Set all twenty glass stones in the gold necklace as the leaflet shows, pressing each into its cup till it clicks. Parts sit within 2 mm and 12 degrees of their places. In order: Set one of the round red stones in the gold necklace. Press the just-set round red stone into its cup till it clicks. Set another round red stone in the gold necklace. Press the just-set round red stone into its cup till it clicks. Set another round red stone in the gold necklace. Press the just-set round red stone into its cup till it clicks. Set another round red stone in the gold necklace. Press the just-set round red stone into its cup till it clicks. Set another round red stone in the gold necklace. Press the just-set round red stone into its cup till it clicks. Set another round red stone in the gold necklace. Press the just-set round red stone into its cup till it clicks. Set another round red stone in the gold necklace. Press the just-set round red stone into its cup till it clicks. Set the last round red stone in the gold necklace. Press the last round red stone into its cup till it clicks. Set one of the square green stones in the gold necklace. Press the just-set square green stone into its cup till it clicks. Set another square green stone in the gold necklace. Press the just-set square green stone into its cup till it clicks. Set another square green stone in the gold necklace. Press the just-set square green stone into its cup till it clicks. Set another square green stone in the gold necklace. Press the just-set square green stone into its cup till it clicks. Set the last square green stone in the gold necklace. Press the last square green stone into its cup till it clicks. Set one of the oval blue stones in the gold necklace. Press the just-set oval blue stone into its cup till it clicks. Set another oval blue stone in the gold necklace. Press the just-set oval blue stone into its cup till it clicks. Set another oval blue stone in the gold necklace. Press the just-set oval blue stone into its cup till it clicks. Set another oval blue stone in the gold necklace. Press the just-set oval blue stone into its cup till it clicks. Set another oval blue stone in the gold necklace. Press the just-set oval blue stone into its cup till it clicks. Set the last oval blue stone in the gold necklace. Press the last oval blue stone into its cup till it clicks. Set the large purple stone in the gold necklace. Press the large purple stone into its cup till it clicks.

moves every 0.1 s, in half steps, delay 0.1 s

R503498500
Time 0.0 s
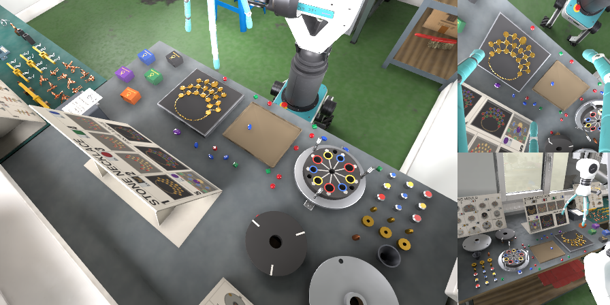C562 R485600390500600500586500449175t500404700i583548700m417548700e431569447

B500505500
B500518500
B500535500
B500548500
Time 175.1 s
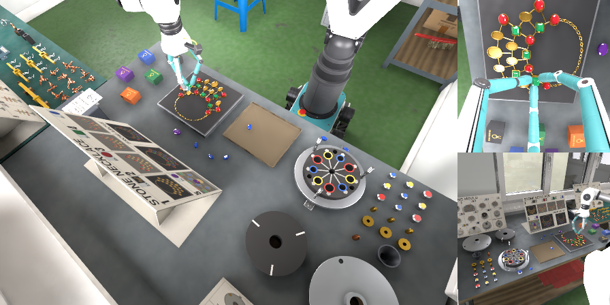C562 R454648397501600500410501457011t500490699i514508699m491506699e453583484

R492520506498498501500
hold
hold
hold
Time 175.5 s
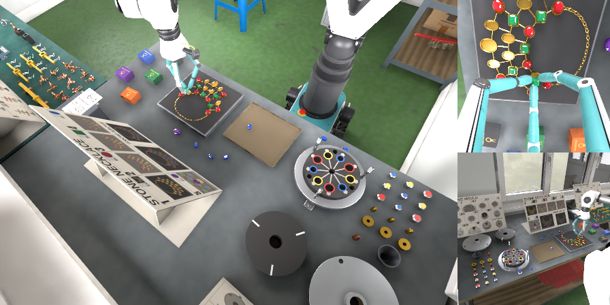C562 R452652398500600500410500456011t500490699i514508699m491506699e454584487

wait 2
R504508499500502500500
R504518499500504500500
R504524499
R503520500
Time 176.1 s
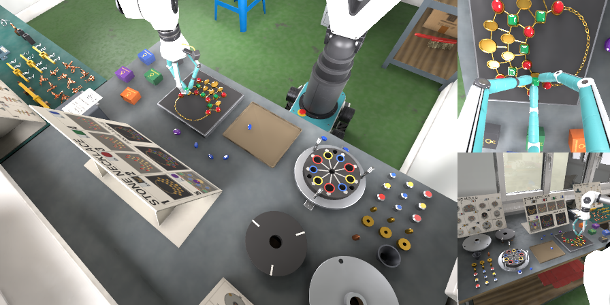C562 R452653397500600500410500457011t500490699i514508699m491506699e454584487

R503512500
hold
hold
hold
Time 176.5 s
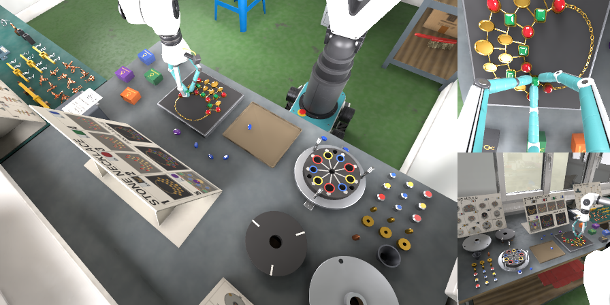C562 R452656397500600500409500457011t500490699i514508699m491505699e454584487

Rt500501500i496499499m503499499
Ri499500500m501500500
Rt500499500i501500500m499500500
Rt500499500i501500500m499501500
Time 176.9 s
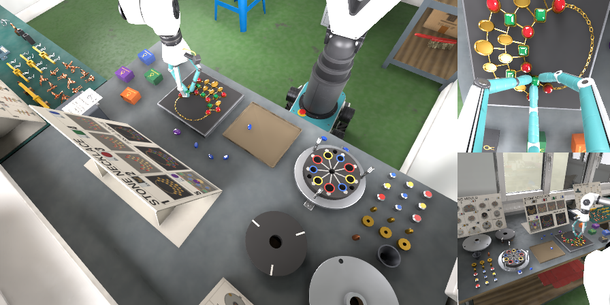C562 R452656397500600500409500457012t500490699i514508700m490505700e454584487

Rt500498500i502501500m498501500
Rt500498500m498502500
Rt500497500m497502500
Rt500497500i499500500
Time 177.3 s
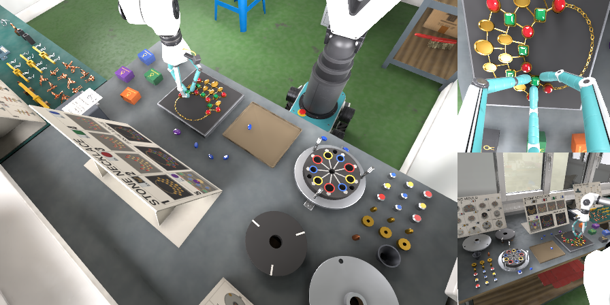C562 R452656397500600500409500457017t500487699i516509700m488507700e454584487

R503496500i498499500
R503488500
R503478500
R503476498
R502478496i499500500
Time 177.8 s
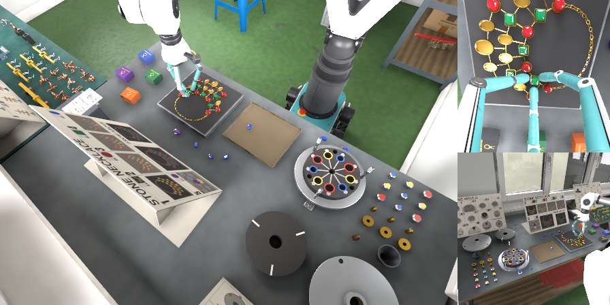C562 R452655397500600500409500457019t500485699i515508700m487508699e454584487

hold
R502492496t500499500
hold
hold
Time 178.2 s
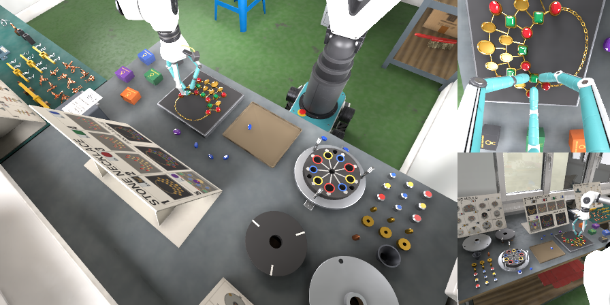C562 R452653397500600500409500457019t500485699i514508700m486508699e454584486

hold
Rt500502500i497498500m502499500
Rt500504500i495497500m504498500
R503500500t500504500
Rt500504500i495497500m504498500
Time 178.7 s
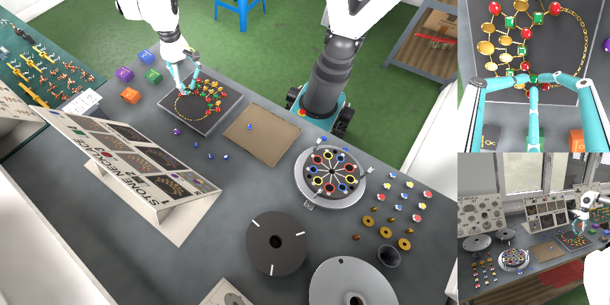C562 R452653397500600500409500457014t500486699i511507700m488507699e454584486

Rt500504500i495497500m504497500
R503500500t500504500i495497500m504497500
R503506500t500504500i496497500m504497500
R501510502t500504500i497498500m504498500
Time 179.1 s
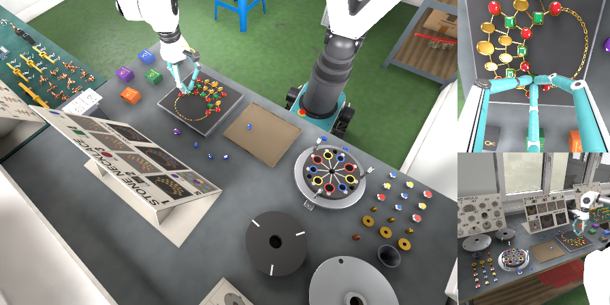C562 R452653397500600500409500457002t500491699i505503700m493504699e454584486

R501510502t500505500m504498500
Rt500503499i494497498m505498498
Rt500506497i489494495m510495495
hold
